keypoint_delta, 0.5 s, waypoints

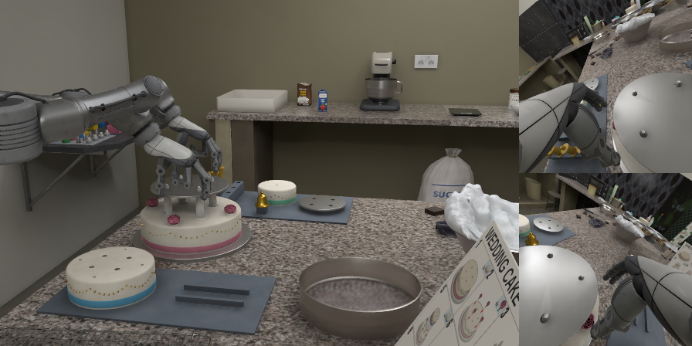R -186 385 1255, 3 99 13, 98 0 -18, 88, tips 10 -1 134, 26 102 136, 7 104 135, -11 44 71. L -180 386 1477, 1 99 -14, -99 -1 -11, 89, tips 10 2 134, 26 -104 135, 7 -103 135, -11 -44 71. Base. Camera 547, 0 26 96, 100 1 0

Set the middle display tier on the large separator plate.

R500475500496501501505501499t500500500i499501500m500500500r500500500 L500475500504501501495501500t500499501i500500500r500500499 B500500500
